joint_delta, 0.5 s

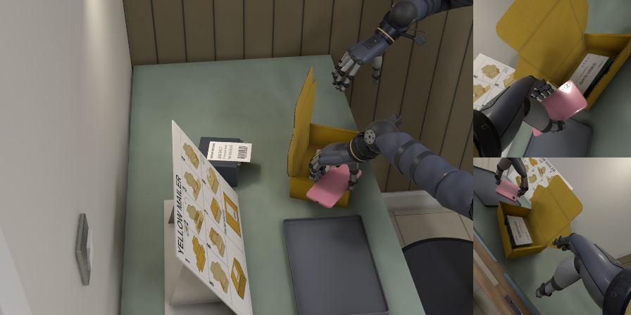R joints 32 51 -51 136 36 -63 30, 420 -97 972, 13 11 -98, 75 64 17, 96, tips 15 -12 123, 21 106 124, 4 107 125, -13 107 122, -28 105 102. L joints 35 72 -56 126 48 -50 31, 444 250 926, 0 0 -100, -89 45 0, 67, tips 15 -5 125, 21 -87 126, 4 -87 125, -13 -85 122, -27 -85 109. Torso joints 755. Base. Camera 419 1451 2017, 17 -74 -65, -98 -21 -1

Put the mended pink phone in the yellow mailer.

R499501500500500501500500t500500500i500500500m500500500r500500500l500500500 L509245479504254209766485t500482499i500509500m500506499r500502500l500500500 B500500500
